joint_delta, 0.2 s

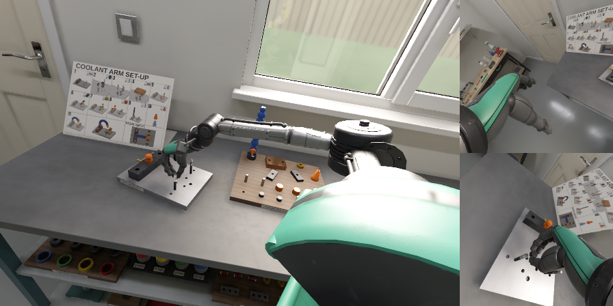R joints 86 84 -87 98 82 -42 6, 541 -420 62, 1 0 -100, 98 19 1, 11, tips 15 34 124, 23 60 125, 6 60 125, -10 42 56, -22 42 51. L joints 121 -4 -49 55 51 -112 45, 555 -38 488, 0 0 -100, -100 0 0, 96, tips 15 12 123, 21 -106 124, 4 -106 125, -13 -107 122, -28 -104 102. Torso joints 201. Base. Head -53 26. Camera 135 -74 489, 45 -72 -53, -79 -60 14

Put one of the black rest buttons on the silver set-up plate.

R491502495500497513500489t501509498i499496499m500496498r500500500l501500500 B500500500
